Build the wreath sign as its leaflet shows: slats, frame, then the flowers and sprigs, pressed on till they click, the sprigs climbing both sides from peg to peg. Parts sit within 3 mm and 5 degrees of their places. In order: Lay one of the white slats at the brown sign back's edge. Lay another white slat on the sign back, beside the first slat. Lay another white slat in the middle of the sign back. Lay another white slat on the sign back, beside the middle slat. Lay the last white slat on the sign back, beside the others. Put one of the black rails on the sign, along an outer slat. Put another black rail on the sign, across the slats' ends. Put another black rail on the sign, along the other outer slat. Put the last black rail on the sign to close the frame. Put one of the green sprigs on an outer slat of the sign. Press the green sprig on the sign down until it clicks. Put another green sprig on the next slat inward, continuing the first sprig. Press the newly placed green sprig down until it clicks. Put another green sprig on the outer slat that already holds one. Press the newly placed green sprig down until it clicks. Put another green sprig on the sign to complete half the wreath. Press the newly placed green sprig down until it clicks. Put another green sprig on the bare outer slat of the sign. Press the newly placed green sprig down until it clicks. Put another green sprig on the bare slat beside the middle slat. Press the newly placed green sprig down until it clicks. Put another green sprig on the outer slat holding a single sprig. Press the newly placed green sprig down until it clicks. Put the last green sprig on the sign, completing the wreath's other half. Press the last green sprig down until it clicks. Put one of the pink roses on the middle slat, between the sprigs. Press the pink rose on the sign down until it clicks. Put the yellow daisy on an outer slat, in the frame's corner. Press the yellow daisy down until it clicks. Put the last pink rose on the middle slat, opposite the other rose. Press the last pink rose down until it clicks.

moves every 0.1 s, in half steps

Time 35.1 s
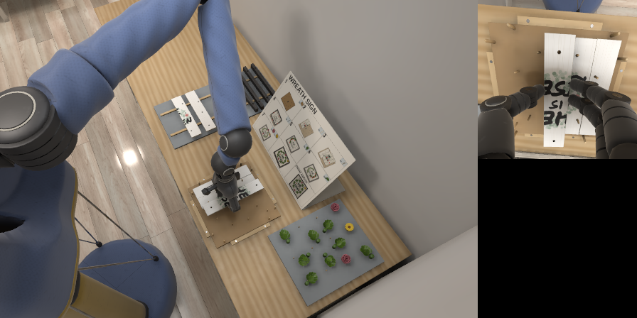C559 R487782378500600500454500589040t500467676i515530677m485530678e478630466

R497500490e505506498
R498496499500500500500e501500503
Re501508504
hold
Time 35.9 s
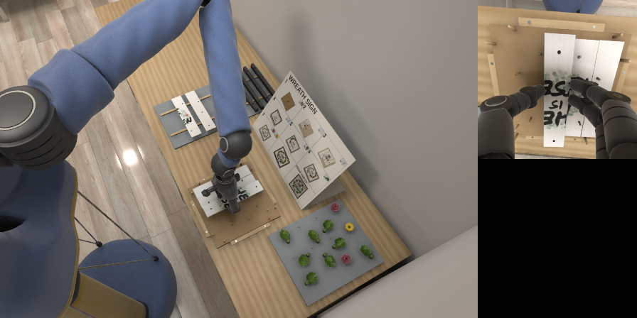C559 R487783377500600500455500589040t500467676i515530677m485530678e479631465

R496508499
R499510497
R499510497
R496508499
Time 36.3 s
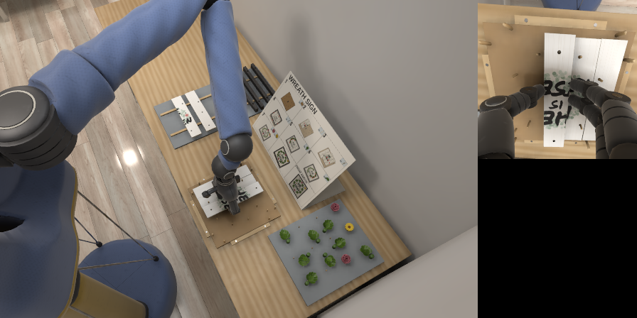C559 R487785378499600500455499589040t500467676i515530677m485530678e480633464

R496508499
R499508497
R499510497
R499498497
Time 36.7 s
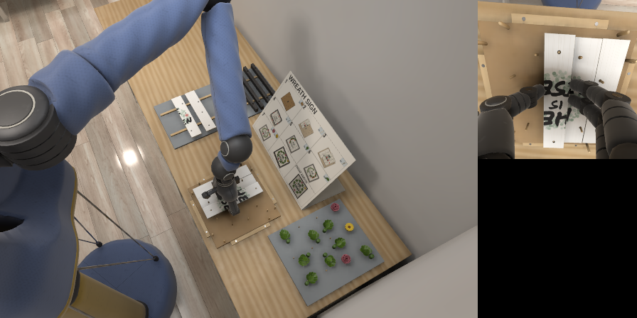C559 R487787378499600501455499589040t500467676i515530677m485530677e480634464

R499496497
hold
hold
hold
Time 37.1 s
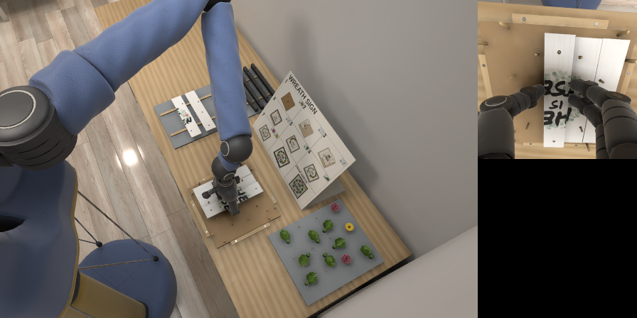C559 R487786378499600500455499589040t500467676i515530677m485530678e480634464

hold
Rt500513497i500491498m500490498
Rt500505499i500496499m500496499
Rt500499500i500501500m500501500
Rt500498500i500502500m500502500
Rt500498500i500502500m500503500
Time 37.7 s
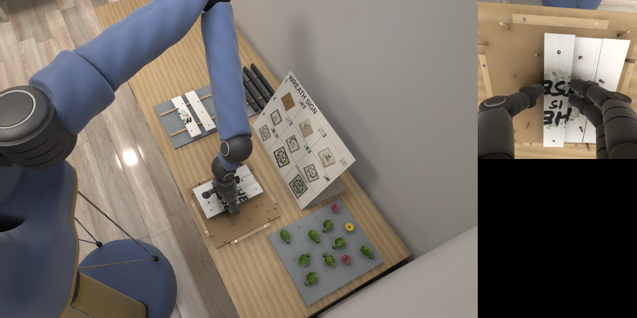C559 R487786378499600500455499589044t500465676i515531678m485531678e480634464

R499498497m500502500
Ri500501500
Rt500501500
R499496497m500501500
R499478497
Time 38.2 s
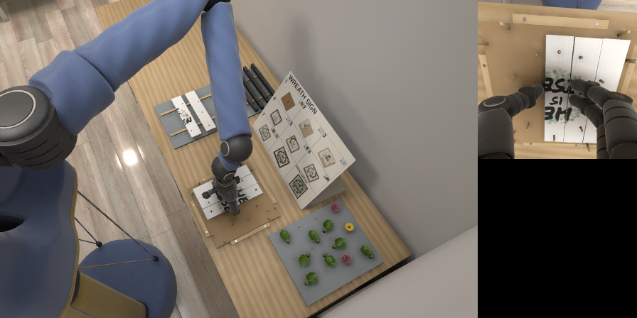C559 R487786378499600500455499589045t500465676i515533678m485533678e480634464

R497454501t500499500i500502500m500502500
R484442528500486500500
R470448561500470500500
R454466594500458500500
